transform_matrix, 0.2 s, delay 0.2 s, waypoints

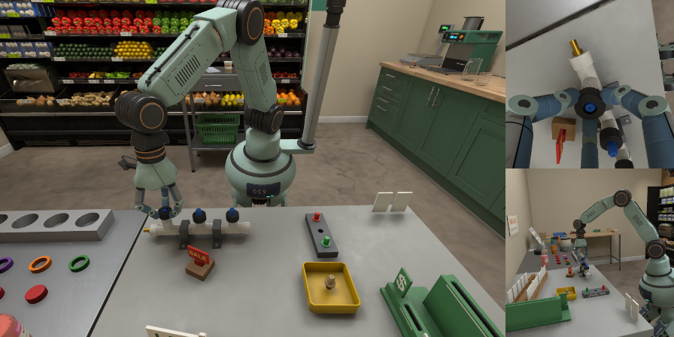R 390 -290 97, 1 -1 -100, -60 80 -1, 27, tips 0 -21 146, 18 11 146, -20 11 146. Base. Camera 857 -96 499, -85 5 -52, 6 100 1
matrix: -0.799 -0.601 0.013 0.390 -0.601 0.799 -0.005 -0.290 -0.007 -0.012 -1.000 0.097; gripper: 0.027; thumb: 0.000 -0.021 0.146; index: 0.018 0.011 0.146; middle: -0.020 0.011 0.146
base: 0.000 0.000 0.000

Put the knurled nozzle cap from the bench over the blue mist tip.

matrix: -0.859 -0.511 0.012 0.391 -0.511 0.859 -0.007 -0.291 -0.007 -0.012 -1.000 0.091; gripper: 0.013; thumb: 0.000 -0.003 0.137; index: -0.005 -0.003 0.131; middle: 0.003 -0.003 0.133
